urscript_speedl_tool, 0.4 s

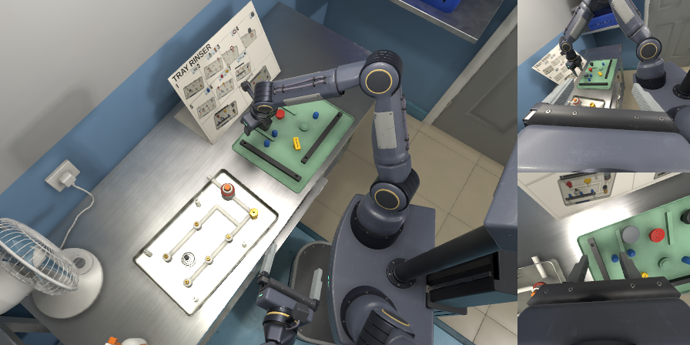R 14 1095 640, -12 98 14, 77 0 63, 58. L 101 840 146, 28 33 90, 86 34 -39, 110. Camera 1217, 2 92 40, 100 -2 0

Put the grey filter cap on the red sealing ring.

speedl(in_tool([0.063, 0.139, 0.069, -0.05, -0.37, 0.53]), a=5) # right
rq_move(121) # right
speedl(in_tool([0.000, 0.000, 0.000, 0.00, 0.00, 0.00]), a=5) # left
rq_move(0) # left
